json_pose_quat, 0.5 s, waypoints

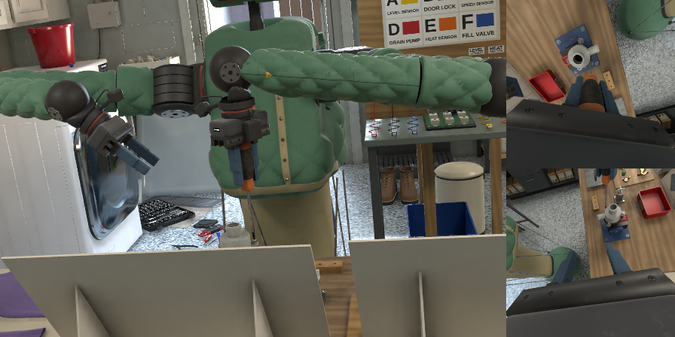R 551 -193 244, 0 71 -70, 100 0 0, 55. L 624 24 221, 0 0 -100, -78 63 0, 29. Camera 1869 259 584, -95 -17 -27, -14 98 -12
{"right": {"position": [0.551, -0.193, 0.244], "rotation": [0.273, -0.652, -0.653, -0.273], "gripper": 0.055}, "left": {"position": [0.624, 0.024, 0.221], "rotation": [0.001, -0.429, 0.903, -0.001], "gripper": 0.029}}

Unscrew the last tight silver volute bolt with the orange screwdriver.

{"right": {"position": [0.552, -0.192, 0.244], "rotation": [0.272, -0.652, -0.653, -0.273]}, "left": {"rotation": [0.001, 0.109, 0.994, 0.000], "gripper": 0.000}}
